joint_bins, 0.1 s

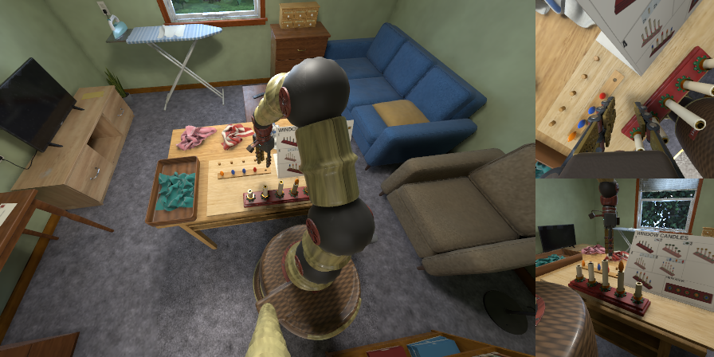R joints 8 9 32 98 -1 41 61, 539 -76 179, -1 -1 -100, -93 -36 1, 38. Torso joints 249. Camera 38 160 925, 46 -24 -86, -45 -89 0

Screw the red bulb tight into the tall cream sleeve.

125 137 128 120 130 127 93 73 128
